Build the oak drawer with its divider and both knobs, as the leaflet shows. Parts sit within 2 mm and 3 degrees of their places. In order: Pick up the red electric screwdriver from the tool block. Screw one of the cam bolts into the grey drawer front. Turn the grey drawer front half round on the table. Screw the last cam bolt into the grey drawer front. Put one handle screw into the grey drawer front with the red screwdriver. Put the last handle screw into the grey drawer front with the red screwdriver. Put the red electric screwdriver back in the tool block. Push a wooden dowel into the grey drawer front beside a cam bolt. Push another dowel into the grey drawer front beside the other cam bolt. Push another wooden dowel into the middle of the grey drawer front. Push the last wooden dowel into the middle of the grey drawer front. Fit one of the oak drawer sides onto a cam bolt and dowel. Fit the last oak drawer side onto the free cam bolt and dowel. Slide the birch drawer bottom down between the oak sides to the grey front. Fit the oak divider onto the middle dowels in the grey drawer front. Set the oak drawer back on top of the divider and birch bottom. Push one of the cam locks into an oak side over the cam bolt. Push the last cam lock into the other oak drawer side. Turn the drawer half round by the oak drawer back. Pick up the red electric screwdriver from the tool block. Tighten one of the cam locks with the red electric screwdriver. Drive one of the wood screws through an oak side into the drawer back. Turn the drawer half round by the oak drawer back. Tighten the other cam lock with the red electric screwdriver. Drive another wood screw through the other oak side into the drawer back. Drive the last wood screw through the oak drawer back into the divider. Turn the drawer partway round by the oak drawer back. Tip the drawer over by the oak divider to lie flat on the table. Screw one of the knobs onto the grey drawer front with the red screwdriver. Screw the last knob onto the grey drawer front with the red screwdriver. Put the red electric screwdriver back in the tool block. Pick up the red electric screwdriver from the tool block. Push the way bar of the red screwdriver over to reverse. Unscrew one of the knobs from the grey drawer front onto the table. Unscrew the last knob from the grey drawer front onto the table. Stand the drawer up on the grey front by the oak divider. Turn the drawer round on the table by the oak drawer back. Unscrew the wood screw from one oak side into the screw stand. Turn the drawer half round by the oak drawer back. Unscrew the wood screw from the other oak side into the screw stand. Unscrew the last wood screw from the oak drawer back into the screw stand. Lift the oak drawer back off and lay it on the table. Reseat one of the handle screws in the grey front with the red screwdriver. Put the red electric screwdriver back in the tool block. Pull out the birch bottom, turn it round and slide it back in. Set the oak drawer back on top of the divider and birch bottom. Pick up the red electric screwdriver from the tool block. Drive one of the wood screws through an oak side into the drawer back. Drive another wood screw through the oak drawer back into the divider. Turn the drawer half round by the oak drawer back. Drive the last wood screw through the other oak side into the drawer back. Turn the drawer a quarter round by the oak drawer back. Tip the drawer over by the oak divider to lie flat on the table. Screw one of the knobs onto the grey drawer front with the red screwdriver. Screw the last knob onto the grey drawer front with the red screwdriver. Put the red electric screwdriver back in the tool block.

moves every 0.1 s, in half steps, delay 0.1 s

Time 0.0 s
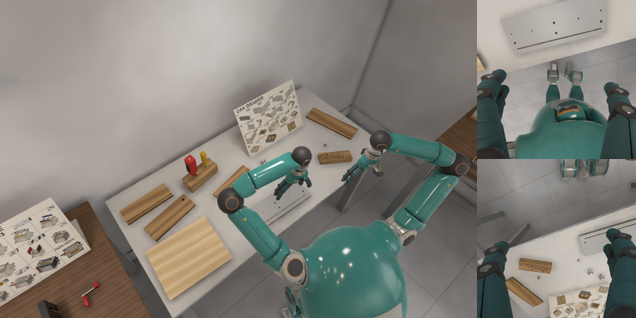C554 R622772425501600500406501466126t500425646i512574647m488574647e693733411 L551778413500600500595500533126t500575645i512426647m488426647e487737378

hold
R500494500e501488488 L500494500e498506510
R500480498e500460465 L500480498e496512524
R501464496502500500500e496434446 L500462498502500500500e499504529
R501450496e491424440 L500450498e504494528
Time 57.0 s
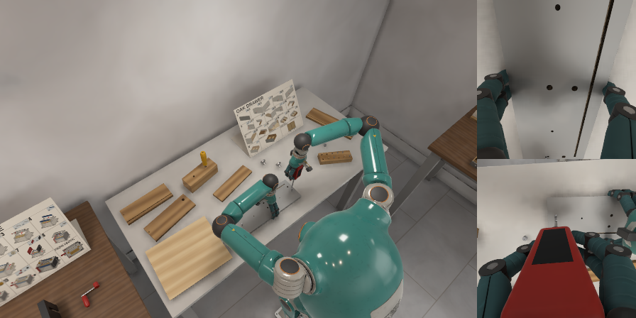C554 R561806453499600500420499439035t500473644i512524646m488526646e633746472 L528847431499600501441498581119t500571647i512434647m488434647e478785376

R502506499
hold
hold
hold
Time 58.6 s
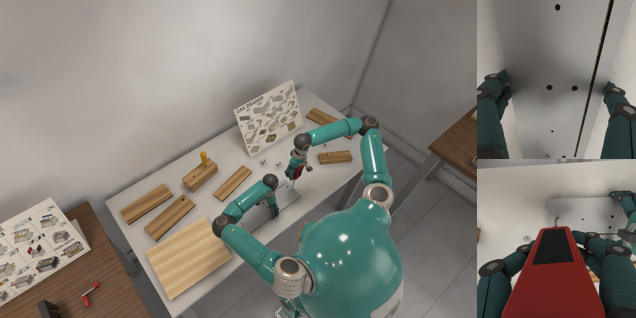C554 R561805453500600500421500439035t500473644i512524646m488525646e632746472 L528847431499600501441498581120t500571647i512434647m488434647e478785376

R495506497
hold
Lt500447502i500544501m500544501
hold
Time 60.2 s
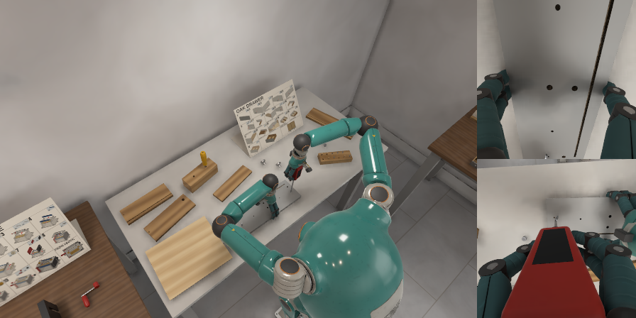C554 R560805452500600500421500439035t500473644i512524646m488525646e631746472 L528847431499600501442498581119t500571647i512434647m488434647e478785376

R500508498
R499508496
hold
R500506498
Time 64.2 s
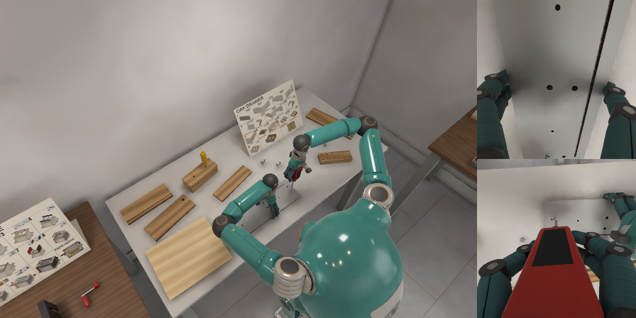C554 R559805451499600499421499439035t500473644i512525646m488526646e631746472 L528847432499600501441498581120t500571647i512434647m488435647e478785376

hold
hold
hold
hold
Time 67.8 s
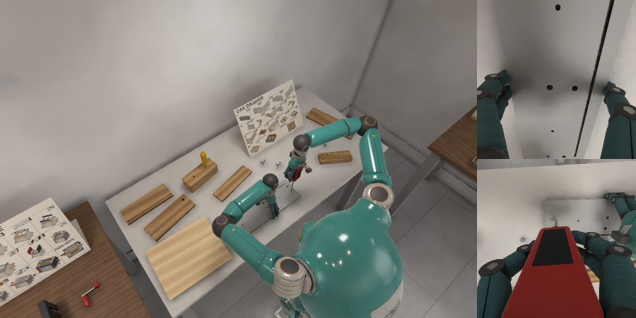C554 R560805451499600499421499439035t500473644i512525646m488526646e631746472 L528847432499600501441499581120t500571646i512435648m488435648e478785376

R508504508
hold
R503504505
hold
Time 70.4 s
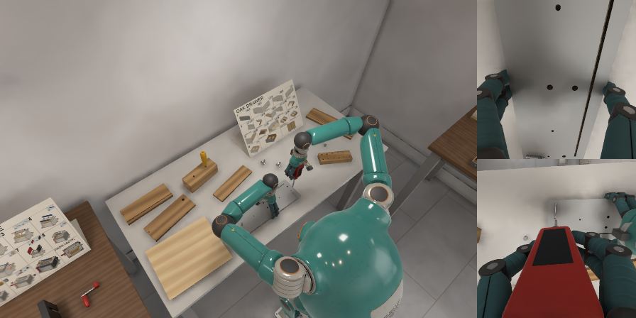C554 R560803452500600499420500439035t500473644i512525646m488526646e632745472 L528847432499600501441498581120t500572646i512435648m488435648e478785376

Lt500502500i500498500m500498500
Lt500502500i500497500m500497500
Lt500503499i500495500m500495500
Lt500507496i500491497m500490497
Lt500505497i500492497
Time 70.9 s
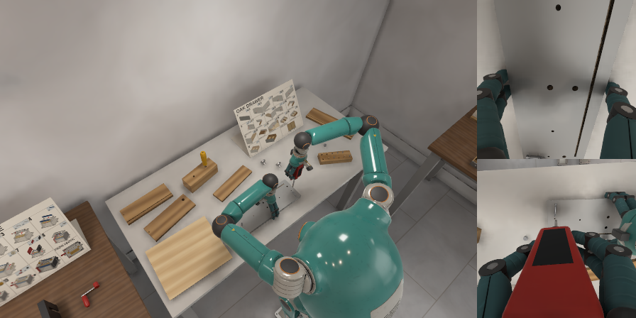C554 R560803452500600499420500439035t500473644i512525646m488526646e632745472 L528847432499600501441498581126t500576645i512430647m488430647e478785376

Lt500502498i500494497
hold
hold
Lm500499499
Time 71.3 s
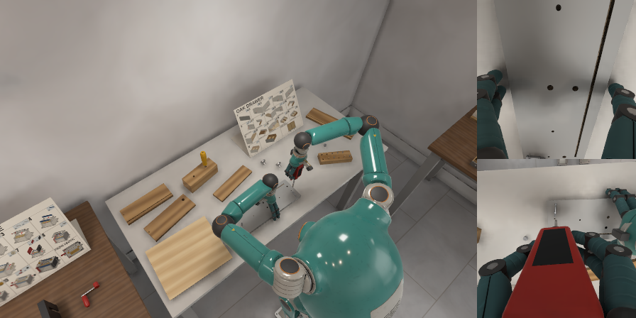C554 R561803452500600499421500439035t500473644i512525646m488526646e632745472 L528847432499600501441498581126t500580643i512422644m488422645e478785376

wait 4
L500494500498500500500
Rt500543477i500464482 L500488500
L500470500
L500456500
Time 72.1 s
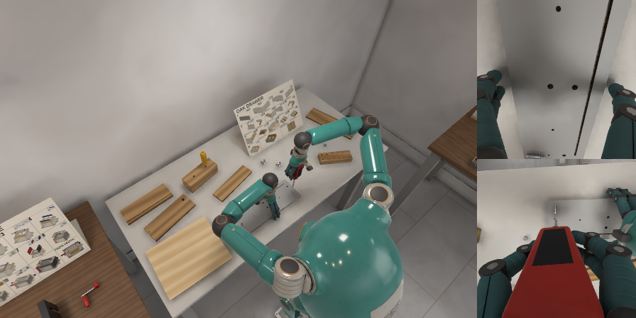C554 R560803452500600499421500439035t500473644i512525646m488526646e632745472 L528846432499600500441499581126t500580642i512421644m488421644e478784376

L500446500
L500448500
L500460500
L500476500
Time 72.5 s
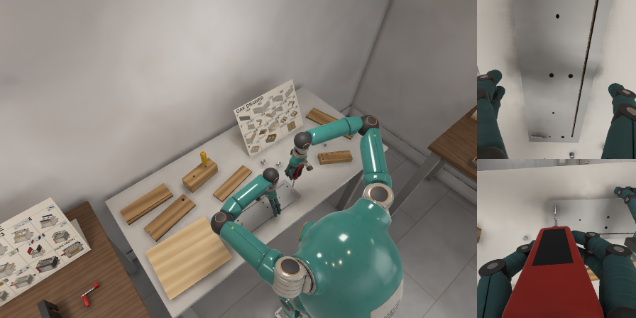C554 R561803452500600499421500439035t500473644i512525646m488526646e632745472 L528835432499600500441499581126t500580642i512421644m488421644e477779377

L500488500
hold
hold
hold
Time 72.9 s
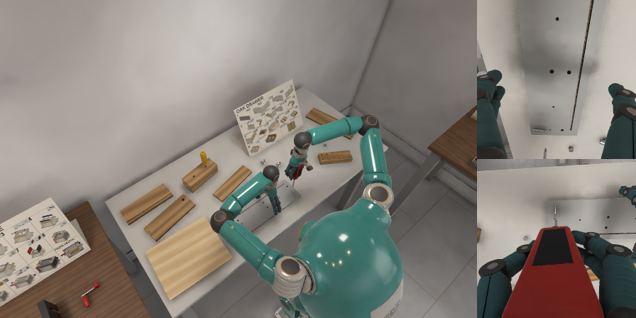C554 R561803452500600499421500439035t500473644i512525646m488526646e632745472 L528832432499600500441499581126t500580642i512421644m488421644e477777377

hold
Lt500499501i500501501m500501501
Lt500497502i500503502m500503502
Lt500496503i500504503m500504503
Lt500496502i500504502m500504502
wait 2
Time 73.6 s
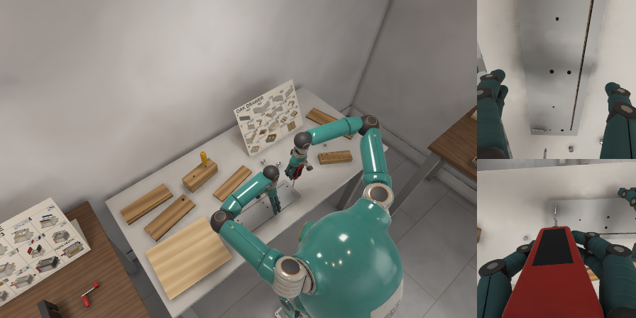C554 R561803452500600499420500439035t500473644i512525646m488526646e632745472 L528832432499600500441499581126t500576645i512425646m488425646e477777377

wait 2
R500484500
R500468500
R505448505501500502500
R514434511501500504500
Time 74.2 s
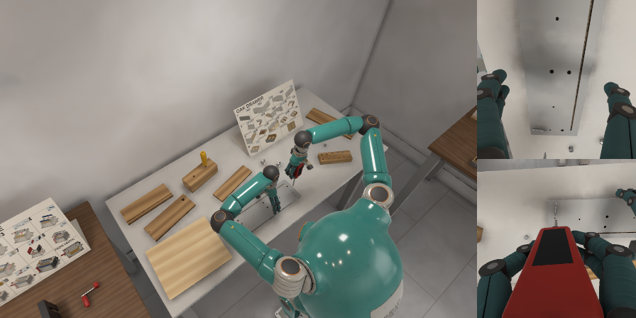C554 R561800452500600499420500439035t500473644i512525646m488526646e632744472 L528832432499600500441499581126t500575645i512426647m488426646e477777377

R533430524502500509500
R551434539505500515500
R563442548506500520500
R570446553505500524500
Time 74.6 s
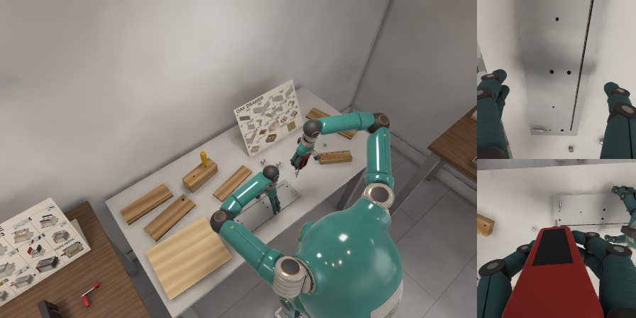C554 R567786457493600501421495439035t500473644i512525646m488526646e643739469 L528832432499600500441499581126t500575645i512426647m488426646e477777377

R573448556505500524500
R573450556505500522500
R568452551505500522500
R559458545504500519500
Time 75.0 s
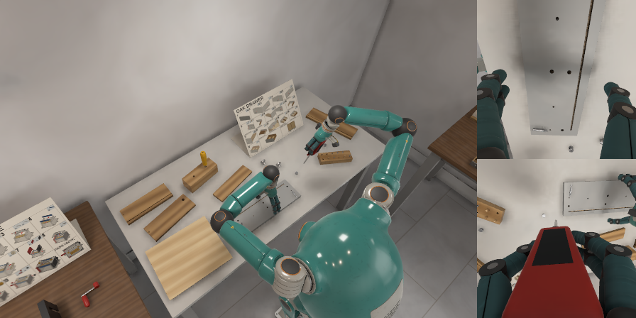C554 R582775469475597505423484439035t500473644i512525646m488526646e667738459 L528832432499600500441499581126t500575645i512426647m488426646e477777377

R542468532503500513500
R526480522503502507500
R512490509
R503496503500500500500
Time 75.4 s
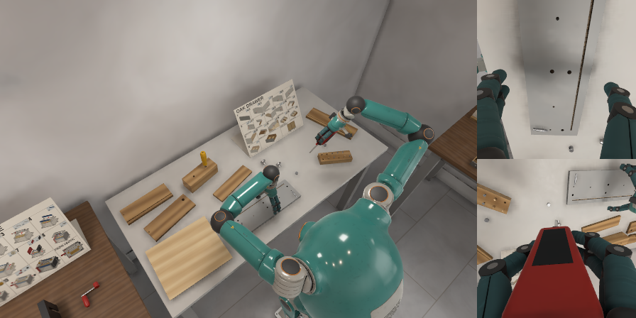C554 R591768476465593508425477439035t500473644i512525646m488526646e679738450 L528832432499600500441499581126t500575645i512426647m488426646e477777377

hold
R500500500500500500500
hold
hold
B497497500
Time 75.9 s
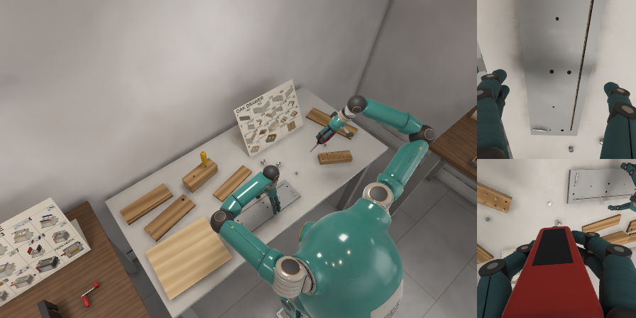C554 R592768477465593508425477439035t500473644i512525646m488526646e679738450 L528832432499600500441499581126t500575645i512426647m488426646e477777377

B492492500
B486485499
L504498499500500500500 B480480499
B475475499
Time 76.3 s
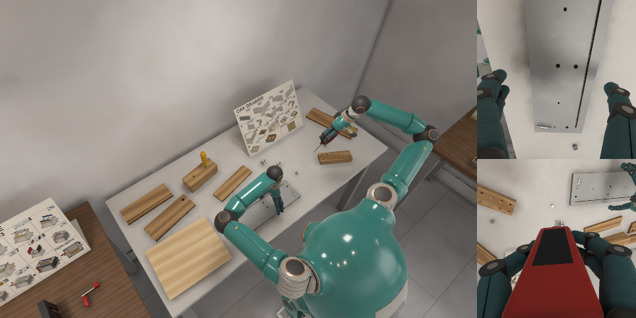C554 R596768476465593508424477439035t500473644i512525646m488526646e683738449 L532832431499600500441500581126t500575645i512426647m488426646e481777377

B471471499
B469467499
B467465499
B466465499
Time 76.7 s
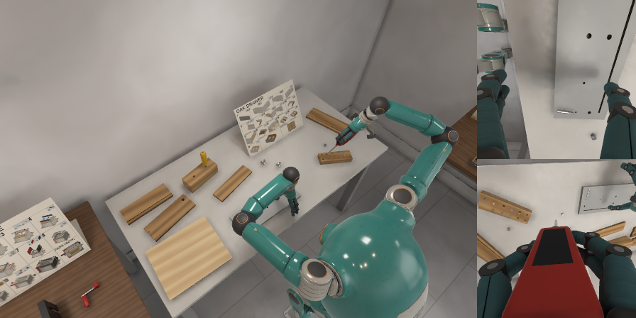C554 R613768474465593508424477439035t500473644i512525646m488526646e701738447 L549832429499600500442500581126t500575645i512426647m488426646e498777375

B465464499
B465465499
B468467499
B471471499
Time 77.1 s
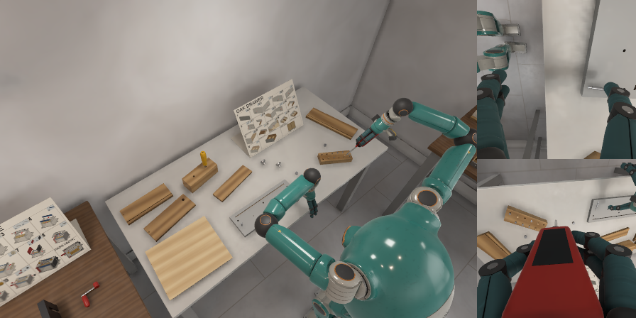C554 R636768472465593508424477439035t500473644i512525646m488526646e722738444 L571832427499600500442500581126t500575645i512426647m488426646e520777373

B475474499
B480479499
B485485500
B490490500
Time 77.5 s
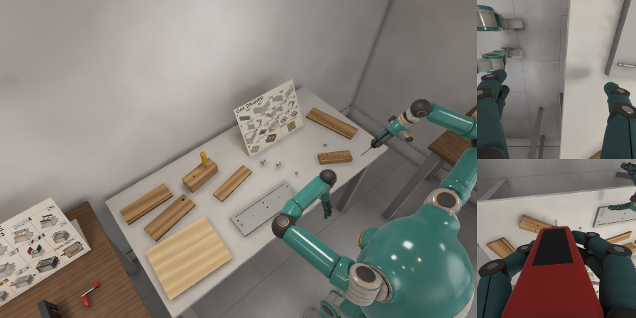C554 R652768470465593508424477439035t500473644i512525646m488526646e739738442 L588832425499600500442499581126t500575645i512426647m488426646e536777371

hold
hold
hold
hold
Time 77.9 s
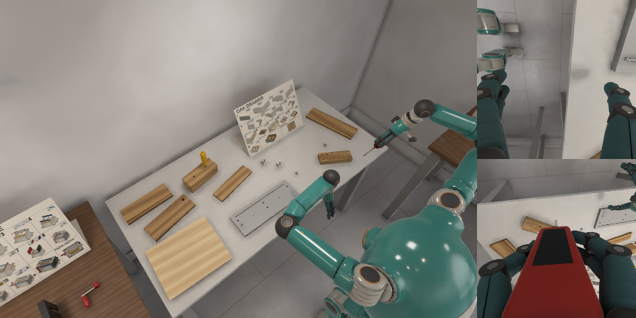C554 R655768470465593508424477439035t500473644i512525646m488526646e742738441 L591832425499600500442500581126t500575645i512426647m488426646e539777371

hold
hold
hold
hold
L495502505500490500500t500496500i500504500m500505500
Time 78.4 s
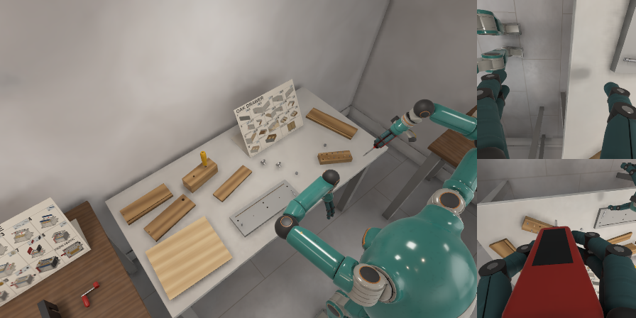C554 R655768470465593508424477439035t500473644i512525646m488526646e742738442 L591832425499600500442500581126t500575645i512426647m488426646e539777371

L488504509500480500500t500488500i500512500m500513500
L479506518500464500500t500488500i500512500m500512500
L470508524500450500500t500490500i500511500m500511500
L467510527500442500500t500493500i500511500m500512500
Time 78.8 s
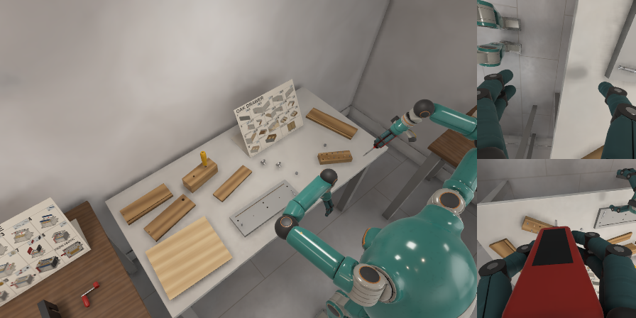C554 R655768470465593508424477439035t500473644i512525646m488526646e742738442 L588833427499600500430500572111t500565646i512437647m488437647e539778371

L465512529502440500500t500494500i500511500m500512500
L466512531502440500500t500495500i500511500m500512500
L464510531502440500500t500494500i500511499m500512496
L464510531500438500500t500493500i500511494m500512492
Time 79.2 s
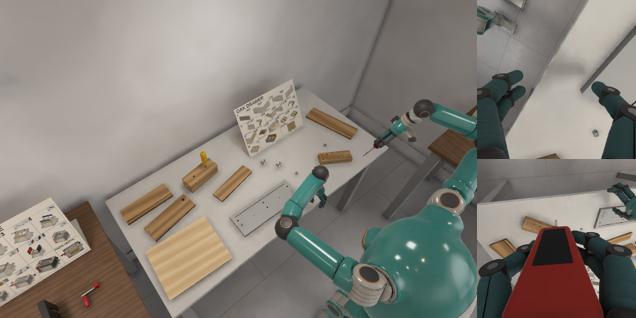C554 R655768470465593508424477439035t500473644i512525646m488526646e742738442 L581835433500600500406500535089t500557646i512449647m488451647e540779371

L463510528500438500500t500491500i500512489m500513485
L465512529502440500500t500491498i500512485m500511487
L466512529502442500500t500491494i500511489m500510492
L466510529500442500500t500491491i500510494m500510497
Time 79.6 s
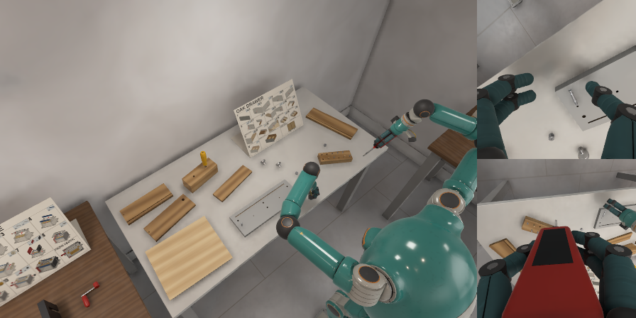C554 R655768470465593508424477439035t500473644i512525646m488526646e742738442 L573837440500600500400500490064t500547646i512465637m488468633e541780372

L467508525500446500500t500490488i500510499m500512500
L477506519501460502500t500489489i500511500m500505500
L485506513501474502500t500490493i500505500m500505500
Lt500493497i500505500m500503500
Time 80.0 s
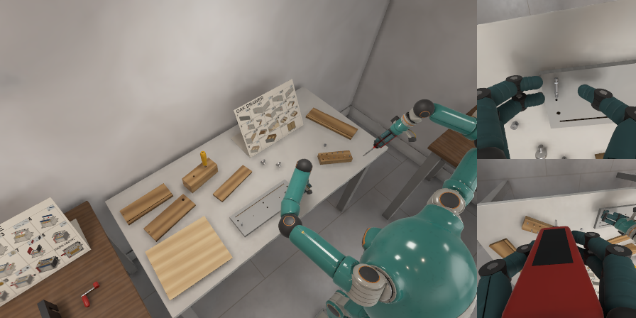C554 R655768470465593508424477439035t500473644i512525646m488526646e742738442 L567839445500600500411500454038t500534633i512478631m488479631e544781374

L498500501500496500500t500494499
Lt500495500m500502500
Lt500493500
Lt500494500
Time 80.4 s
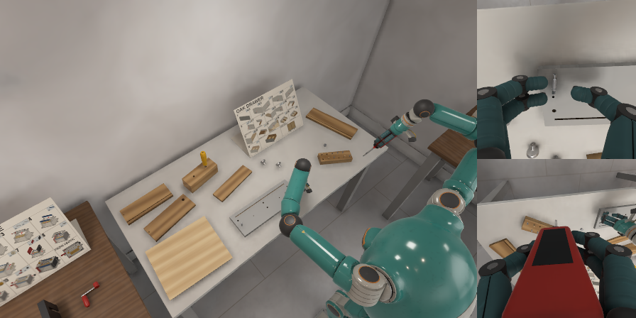C554 R655768470465593508424477439035t500473644i512525646m488526646e742738442 L566840446500600500414500448026t500525630i512482631m488482631e544781374

Lt500497500
Lt500498498i500503498m500503498
Lt500498500i500500499m500501500
Lm500499500
Li500499501m500499501
hold
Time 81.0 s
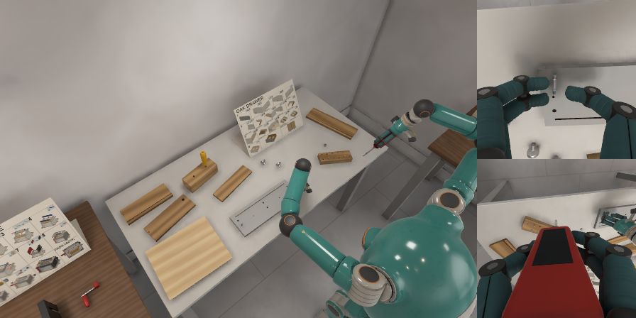C554 R655768470465593508424477439035t500473644i512525646m488526646e742738442 L566840446500600500414500448019t500519630i512483630m488483630e544781374

L500502500
L500510500
L500522502500502498500
L500528502
L500528502500502500500
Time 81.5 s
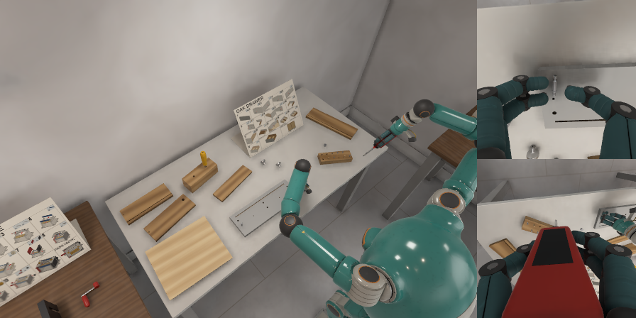C554 R655768470465593508424477439035t500473644i512525646m488526646e742738442 L566841446500600500414500449019t500519630i512483631m488483631e545782374

L500518502
hold
L500500500
hold
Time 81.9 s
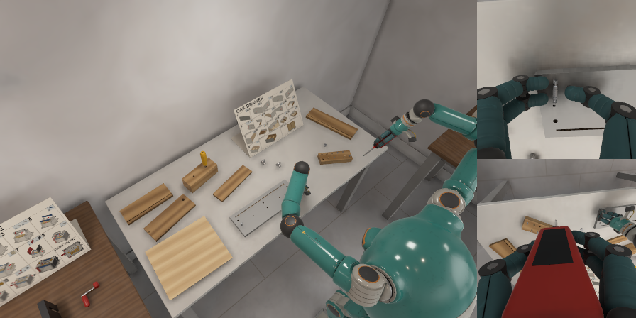C554 R655768470465593508424477439035t500473644i512525646m488526646e742738442 L566846447500600500414500450019t500519630i512483631m488483631e546784374

hold
L500502500
L500504500
L500504500
hold
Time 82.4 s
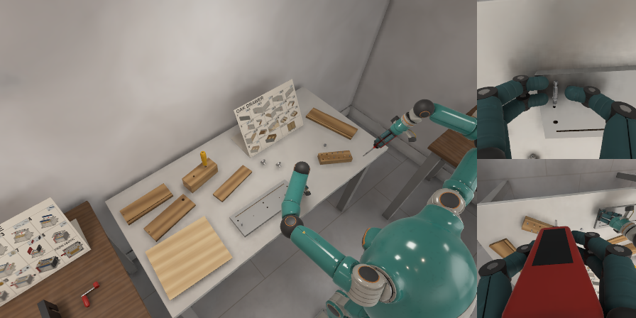C554 R655768470465593508424477439035t500473644i512525646m488526646e742738442 L566847447500600500414500450019t500519630i512483631m488483631e546784374

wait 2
L500504498
L500506498
L500508500
L500510500
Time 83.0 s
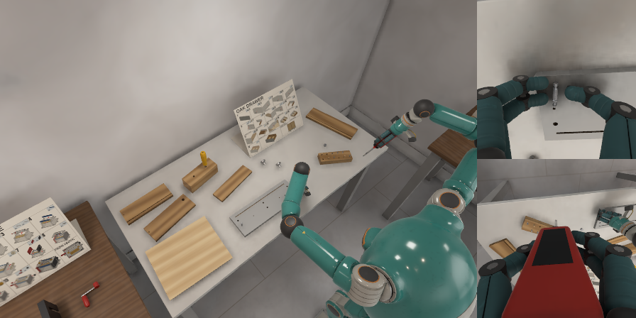C554 R655768470465593508424477439035t500473644i512525646m488526646e742738442 L566847447500600500414500450019t500519630i512483631m488483631e546785374

L500500500
hold
hold
hold
